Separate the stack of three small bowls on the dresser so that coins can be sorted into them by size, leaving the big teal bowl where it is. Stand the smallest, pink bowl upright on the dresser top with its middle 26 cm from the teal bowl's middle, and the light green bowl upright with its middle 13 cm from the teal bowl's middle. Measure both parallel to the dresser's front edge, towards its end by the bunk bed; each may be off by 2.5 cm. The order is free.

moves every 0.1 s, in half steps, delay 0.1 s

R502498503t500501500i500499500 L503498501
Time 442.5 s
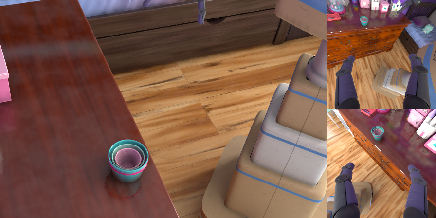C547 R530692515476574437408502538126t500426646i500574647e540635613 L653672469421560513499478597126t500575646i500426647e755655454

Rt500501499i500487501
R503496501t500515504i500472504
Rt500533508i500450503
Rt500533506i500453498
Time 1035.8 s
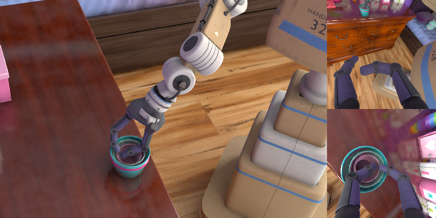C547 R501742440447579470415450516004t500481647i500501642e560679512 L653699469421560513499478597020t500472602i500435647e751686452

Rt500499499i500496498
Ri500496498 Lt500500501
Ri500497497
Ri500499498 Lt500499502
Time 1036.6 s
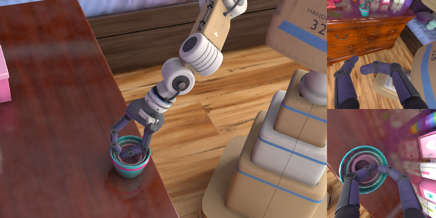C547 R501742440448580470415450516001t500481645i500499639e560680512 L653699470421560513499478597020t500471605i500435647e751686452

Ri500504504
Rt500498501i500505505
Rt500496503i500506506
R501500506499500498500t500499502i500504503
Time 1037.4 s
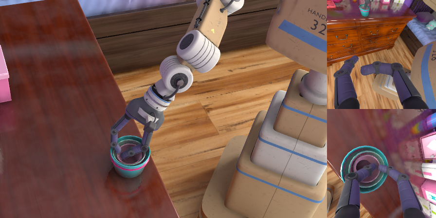C547 R502742440451581467413454516004t500480647i500500641e557678514 L653699469421560513499477597020t500472604i500435647e751686452

Rt500498499i500502499
R501498506t500498499i500501499 Lt500500498
Rt500499499i500499500
Rt500501499i500498501 Lt500501498
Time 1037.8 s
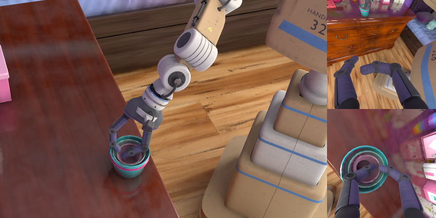C547 R501742441452581467412455516005t500479646i500500639e556678514 L653699469421560513499478597020t500471603i500435647e751686452

Rt500502499i500496500
R503500505t500503500i500496500 Lt500500501
Rt500502501i500497500
Ri500498501
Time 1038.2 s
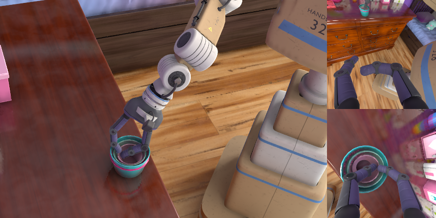C547 R501742441452581467413454516000t500481645i500498640e556678514 L653699470421560513499478597020t500471604i500435647e751686452

Rt500499501i500500501 Lt500500502
Ri500501500
Lt500500501
Rt500499500i500499499 Lt500500498
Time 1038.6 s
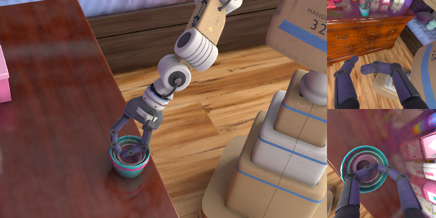C547 R501742440452581467413454516001t500481646i500498640e557678514 L653699469421560513499478597020t500471605i500435647e751686452

Ri500499499
hold
hold
hold
Lt500500501
Lt500500502
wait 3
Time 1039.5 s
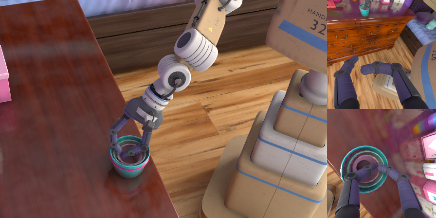C547 R501742440452581467413454516002t500480646i500498640e556678514 L653699470421560513499478597020t500471605i500435647e751686452

Lt500500498
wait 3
R501498506 Lt500500501
hold
Lt500500502
hold
Ri500500499
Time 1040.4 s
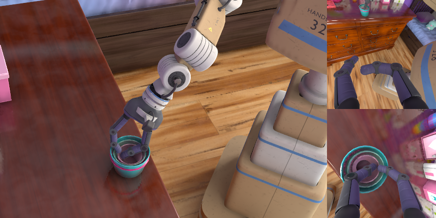C547 R501742440452581467412454516002t500480646i500498640e556678514 L653699470421560513499478597020t500471605i500435647e751686452

Lt500500498
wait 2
Ri500500499
Lt500500501
hold
Lt500500502
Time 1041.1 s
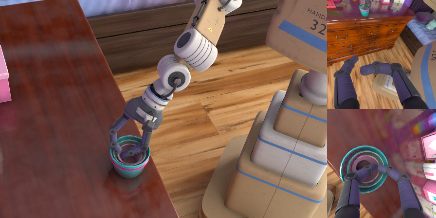C547 R501742440452581467412454516002t500480646i500499638e556678514 L653699470421560513499478597020t500471604i500435647e751686452

Ri500500499 Lt500500501
hold
Lt500500498
hold
Ri500499499
hold
Ri500500499 Lt500500501
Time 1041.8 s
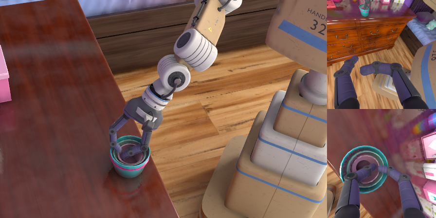C547 R501742440452581467412454516002t500480646i500499638e556678514 L653699470421560513499478597020t500471603i500435647e751686452

R503496505499500498500
R504496507498502497500i500500499 Lt500500502
R502496508
R501496506498502497500
R501496506i500500499
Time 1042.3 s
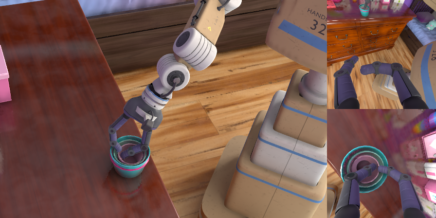C547 R501742441453582467412456518003t500480646i500499637e556678514 L653699470421560513499478597020t500471605i500435647e751686452

R502496508498500497500i500500499 Lt500500498
R502494508498502497500 Lt500500497
hold
R503498505499502498500
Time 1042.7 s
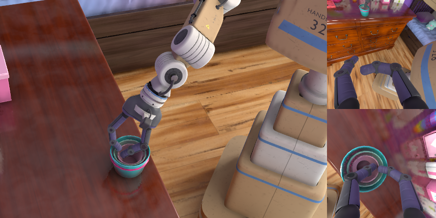C547 R501742441455582466411459519003t500480646i500499636e556678515 L653699470421560513499478597020t500471603i500435647e751686452

Lt500500501
hold
R502498508 Lt500500502
Lt500500502
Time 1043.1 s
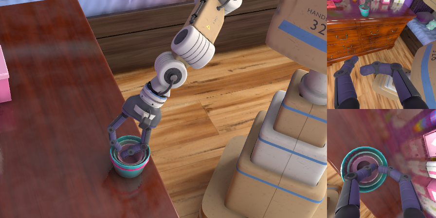C547 R501742441455583466411459520003t500480646i500499636e556678514 L653699469421560513499478597020t500471604i500435647e751686452

hold
hold
R501496506499500498500
R501496506498500497500 Lt500500498
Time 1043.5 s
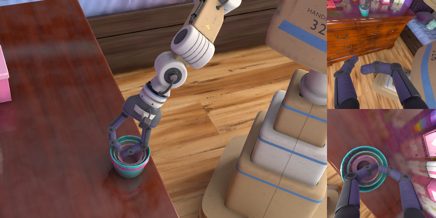C547 R501742441455583466411460520003t500480646i500499636e556678515 L653699470421560513499478597020t500471605i500435647e751686452

R502496508497502495500
R502496508497502495500
R502496508497502495500
R502496508497502495500
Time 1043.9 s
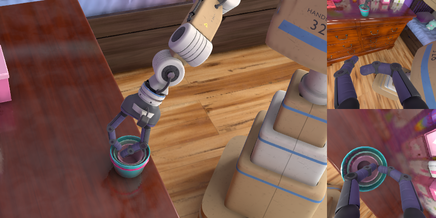C547 R501741441458584465410463522003t500480646i500499636e555678515 L653699470421560513499478597020t500471603i500435647e751686452

R502496508497502495500 Lt500500501
R502496508497502495500 Lt500500502
hold
R503496505
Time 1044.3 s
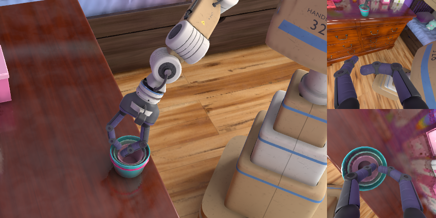C547 R501741441460584464409467524003t500480646i500499636e554678516 L653699470421560513499478597020t500471605i500435647e751686452

hold
Lt500500499
R504496507 Lt500500498
R504486507
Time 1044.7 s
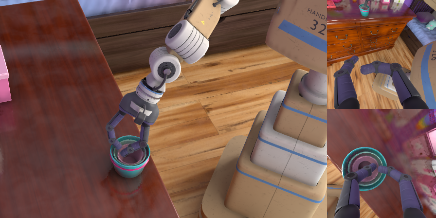C547 R501741441460585464409467524003t500480646i500499636e555678516 L653699470421560513499478597020t500471605i500435647e751686452

R504476507
R505478504505496509500 Lt500500501
R507484503510494520500
R508488502512494523500
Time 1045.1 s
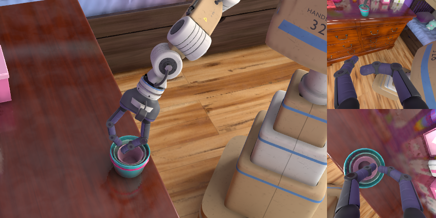C547 R501737441457583465410462521003t500480646i500499636e557676515 L653699470421560513499478597020t500471604i500435647e751686452

R507490503511496522500 Lt500500501
R504492502508498514500
Lt500500499
hold
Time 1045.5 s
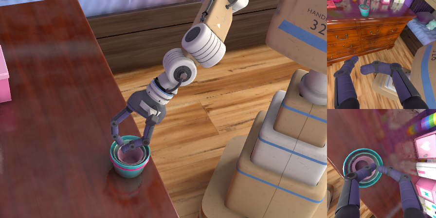C547 R502735440448580470415450516003t500480646i500499636e562677512 L653699469421560513499478597020t500471605i500435647e751686452

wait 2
R502498508 Lt500500501
Ri500505509
R502498508 Lt500500501
Ri500504506
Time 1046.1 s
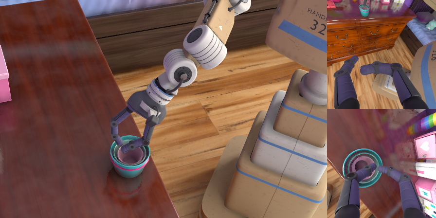C547 R502735440448580470415450516006t500480646i500502641e561677512 L653699469421560513499478597020t500471605i500435647e751686452

hold
Lt500500498
Lt500501498
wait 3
Lt500499501
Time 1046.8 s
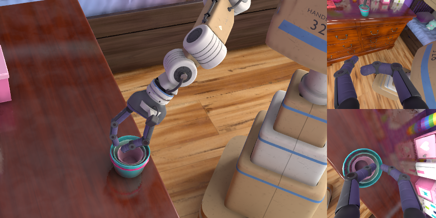C547 R502735440448580470415450516008t500480646i500504644e561677512 L653699470421560513499478597020t500472603i500435647e751686452

Lt500499502
hold
hold
Ri500495496 Lt500501498
hold
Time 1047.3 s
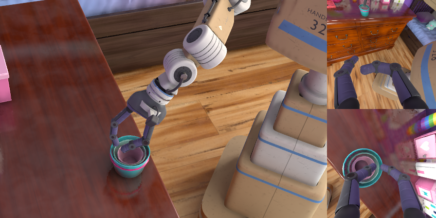C547 R502736440448580470415450516007t500480646i500503643e561677512 L653699470421560513499478597020t500471604i500435647e751686452

hold
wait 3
Lt500499501
Lt500499502
hold
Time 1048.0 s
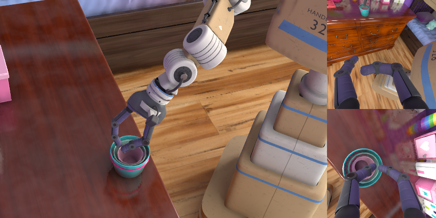C547 R502736440448580470415450516003t500480646i500500640e561677512 L653699470421560513499478597020t500471604i500435647e751686452

hold
Lt500500498
Lt500501498
R502500508
R502508511499498498500
R503516512498498497500
